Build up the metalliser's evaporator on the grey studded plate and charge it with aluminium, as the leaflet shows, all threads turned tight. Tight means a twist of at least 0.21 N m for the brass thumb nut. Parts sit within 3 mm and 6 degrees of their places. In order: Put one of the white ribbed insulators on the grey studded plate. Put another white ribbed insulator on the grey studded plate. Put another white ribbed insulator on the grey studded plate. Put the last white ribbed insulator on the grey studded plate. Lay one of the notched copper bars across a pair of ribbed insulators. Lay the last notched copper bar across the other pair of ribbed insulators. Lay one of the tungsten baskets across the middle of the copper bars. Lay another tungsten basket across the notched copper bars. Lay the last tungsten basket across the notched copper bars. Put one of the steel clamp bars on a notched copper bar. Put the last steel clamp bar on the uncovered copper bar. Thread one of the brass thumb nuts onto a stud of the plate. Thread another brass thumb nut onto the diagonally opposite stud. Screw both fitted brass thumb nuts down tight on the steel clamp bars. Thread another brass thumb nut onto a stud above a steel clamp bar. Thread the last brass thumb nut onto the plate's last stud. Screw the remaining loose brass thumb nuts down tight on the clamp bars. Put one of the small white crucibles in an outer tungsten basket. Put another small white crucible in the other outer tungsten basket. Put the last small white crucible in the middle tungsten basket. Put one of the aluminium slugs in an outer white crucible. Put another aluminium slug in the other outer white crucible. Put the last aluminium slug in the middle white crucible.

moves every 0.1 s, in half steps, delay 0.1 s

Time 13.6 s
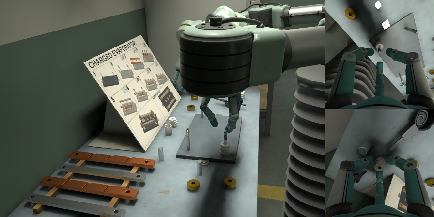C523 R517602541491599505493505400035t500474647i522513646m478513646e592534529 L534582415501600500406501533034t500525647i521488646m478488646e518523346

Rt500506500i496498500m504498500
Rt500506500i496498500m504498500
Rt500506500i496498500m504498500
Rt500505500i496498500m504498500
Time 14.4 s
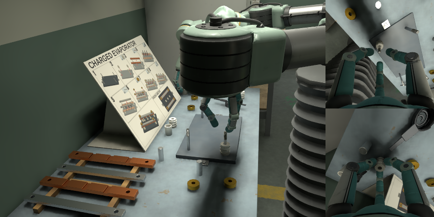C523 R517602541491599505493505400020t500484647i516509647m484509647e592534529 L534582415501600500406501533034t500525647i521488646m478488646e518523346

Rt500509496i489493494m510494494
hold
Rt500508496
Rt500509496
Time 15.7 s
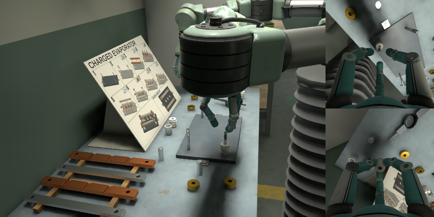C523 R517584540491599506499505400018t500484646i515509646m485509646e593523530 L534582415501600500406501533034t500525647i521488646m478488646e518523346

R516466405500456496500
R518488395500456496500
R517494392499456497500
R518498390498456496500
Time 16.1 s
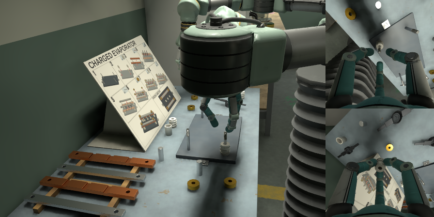C523 R519577525492600504525506403018t500484646i515509646m485509646e595517531 L534582415501600500406501533034t500525647i521488646m478488646e518523346

R518496390499456497500
R518498390499456497500
R517498392498456499500e477504472
R517498392497456498500e476508470
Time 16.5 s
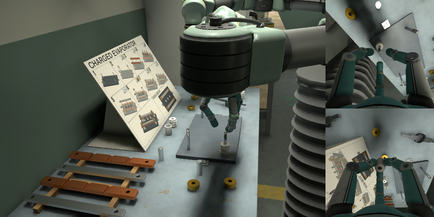C523 R522577505493600502550505414018t500484646i515509646m485509646e593516528 L534583415501600500406501533034t500525647i521488646m478488646e518523346

R519498393498456499500e472506465
R518498395498456499500e475506464
R517500401498460499500e474504461
R515506416498468499500
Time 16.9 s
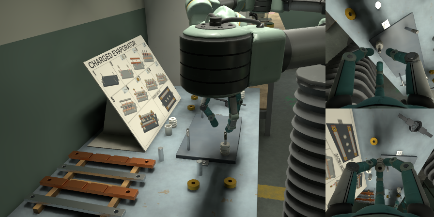C523 R525577486494600499571504430018t500484646i515509646m485509646e589516523 L534582415501600500406501533034t500525647i521488646m478488646e518523346

R513510435498478499500
R510516459498486499500
R507516481i486492492m512492494
R504512493499498502500
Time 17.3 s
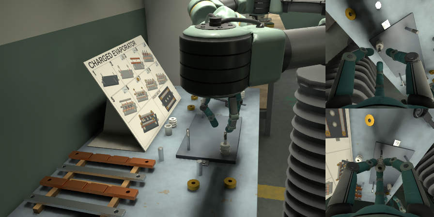C523 R526579473495600497582503443018t500484646i515509646m485509646e585517518 L534583414501600500406501533034t500525647i521488646m478488646e518523346

R503504499
hold
hold
hold
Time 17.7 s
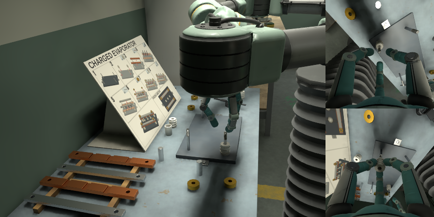C523 R526581472494600497582503443018t500484646i515509646m485508646e585519518 L534582415501600500406501533034t500525647i521488646m478488646e518523347

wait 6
R502498501
hold
Ri487491492m513493493
hold
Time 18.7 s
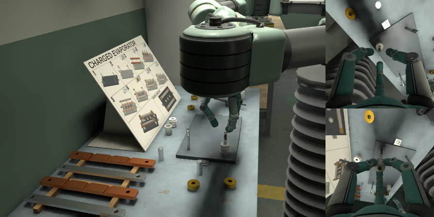C523 R526581472494600497582503443018t500484646i515509646m485508646e585519518 L534582415501600500406501533034t500525647i521488646m478488646e518523346

hold
R504500500504500500500t500511495i486491492m514493493
R504502500509500501500t500512494i485491491
R504506500m514492492
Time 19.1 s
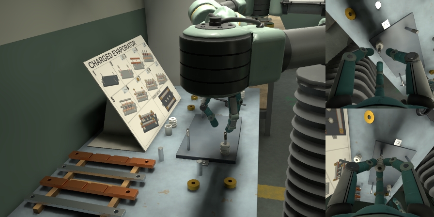C523 R526581472494600498582504443018t500484646i515508646m485509646e585519518 L534582415501600500406501533034t500525647i521488646m478488646e518523346

R504508500i484490491m515491492
R504508500t500513494
R504508500t500513493i483490490m516491491
R503508502
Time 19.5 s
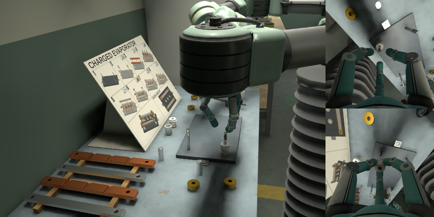C523 R526583472494600501582505444018t500484646i515508646m485509646e584519517 L534583415501600500406501533034t500525647i521488646m478488646e518523346

R502508501t500514493i483489489
Ri482489489m517490490
R503500499t500515492i481488487m518489489
Ri480488487
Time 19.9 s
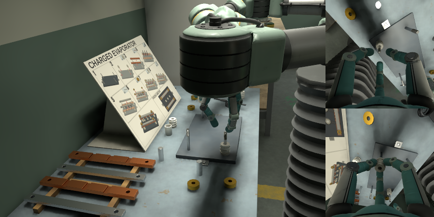C523 R526584472494600501582505444018t500484646i515509646m485509646e584520517 L534582415501600500406501533034t500525647i521488646m478488646e518523346

R504498500
Rt500516492i479488487m519488488
R503500502m520488488
R504510500
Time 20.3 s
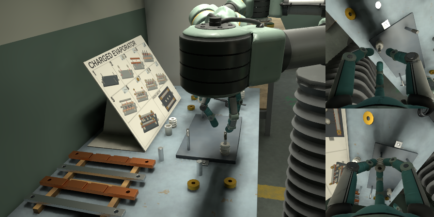C523 R526584472494600501582505444017t500484646i515509645m485508645e584520517 L534582415501600500406501533034t500525647i521488646m478488646e518523346

R503524499
R503540499
R502552501
R503554502
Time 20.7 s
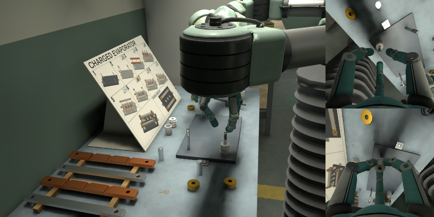C523 R526589472494600501582505444017t500484646i515509645m485508645e584522517 L534582415501600500406501533034t500525647i521488646m478488646e518523346

R504550500
R504538500i480488487m519489489
R504528500
hold
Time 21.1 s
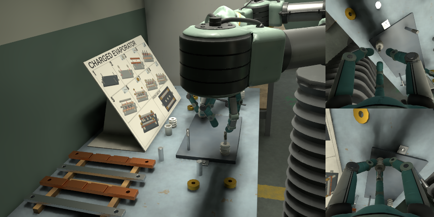C523 R527598472494600501582505444017t500484646i515509645m485508646e584529516 L534583415501600500406501533034t500525647i521488646m478488646e518523346

R502504501
hold
hold
hold
Rt500508496i489493494m510494495 L488498521500488500500t500501500i501499500m499499500
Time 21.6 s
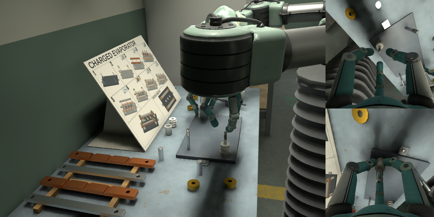C523 R526599472494600501582505444017t500484646i515509645m485509645e584530516 L534582415501600500406501533034t500525647i521488646m478488646e518523346

R503498499t500499500i499500500m501500500 L475498543499476502500e484498544
R503496499t500498500i501501500m499501500 L461498563499464502500e478496557
R502490501t500498500i502501500m498501500 L457496570499458502500
R503476502t500497500i503502500m497502500 L456498571500456500500
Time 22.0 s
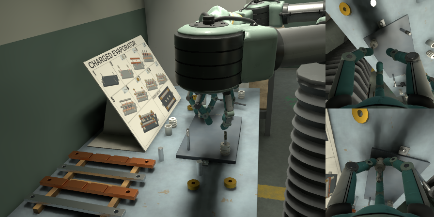C523 R526599472494600501582505444021t500482646i517509646m484509646e584530516 L530583420500600500402500522036t500526647i522487646m478487646e516523352

R506458501t500493500i505503500m494503500 L457496572500456500500
R518440508501502498500i505503500m494503500 L457496572500456500500
R536434517501506498500t500495500i503502500m496502500 L456496571501456503500
R566446534499510497500 L455496573501456503500
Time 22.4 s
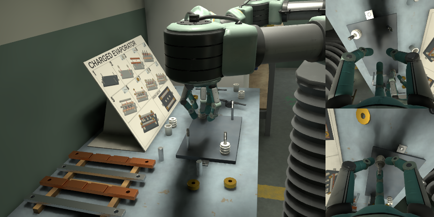C523 R527594473494600501582505443032t500476646i521512646m479512646e584526517 L522583433501600499400501495036t500526647i522487646m477487646e512523364

R593464548499514497500m500500501 L455498573501456503500
R611482561498514496500m500500501 L456498574500456500500
R616492566498516496500 L456498574500456500500
R612496578499516495500 L456498571501456503500
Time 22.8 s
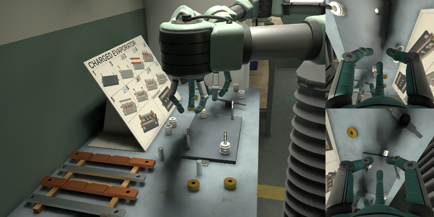C523 R541586480496600501578504438035t500474646i522513646m478513647e593521529 L513583446501600499405500468036t500526647i522487646m477487646e511524376

R602498588500516496500 L454500570501456503500
R587498600500514496500 L456510567501458503500
R575498609500514496500 L461522563502462501500
R565500610499514495500 L473538547501476503500
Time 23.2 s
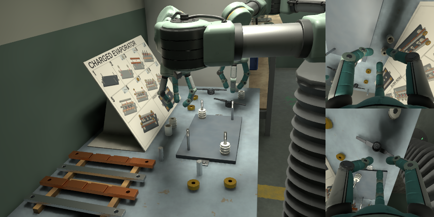C523 R559586495498600501572502431035t500474646i522513646m478513647e609521545 L505583459501600499417500444036t500526647i522487646m477487646e511525389

R556504602500514496500 L484546528501488503500
R544516579499510497500 L494544510
R532528556501506498500 L500532500
R519534530 L502516497
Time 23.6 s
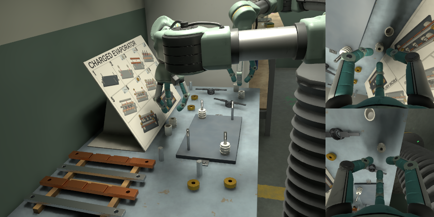C523 R569587513500600500566500425035t500474646i522513646m478513647e625521554 L501591466500600499424499435036t500526647i522487646m477487646e512530396

R509528512
R502516501
R501506498
hold
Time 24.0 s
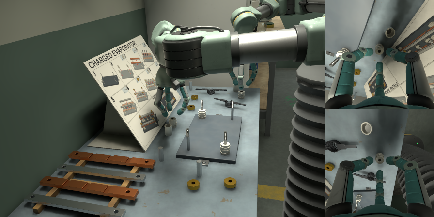C523 R571593517501600500565500424035t500474646i522513646m478513647e629524556 L501593465500600499424499435036t500526647i522487646m477487646e512532395

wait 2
L501498498
hold
R499498497
L499498497
